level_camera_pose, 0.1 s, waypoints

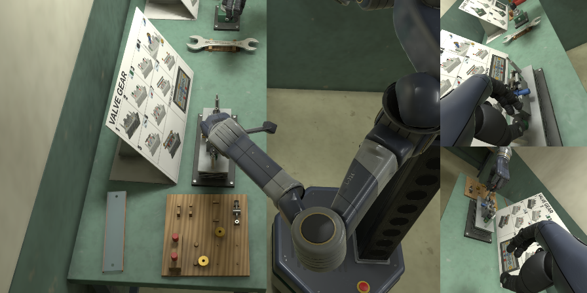R 46 994 1144, -13 96 -26, -41 -29 -86, 32, tips 15 24 124, 24 70 125, 6 70 125, -10 40 66, -21 39 59. L 8 1069 737, 2 100 6, 24 6 -97, 17, tips 15 -31 124, 24 -62 126, 6 -63 125, -10 -40 66, -21 -40 59. Base. Camera 1217, 0 83 56, 100 0 0
R511749536487596474459471414032t500500500i500500500m500500500r500500500l500500500 L502767434502600506524506403017t500500500i500500500m500500500r500500500l500500500 B500500500

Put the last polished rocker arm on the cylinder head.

R511748536487596474459471414031m500499500l501499501 L504768420500600505570504429016
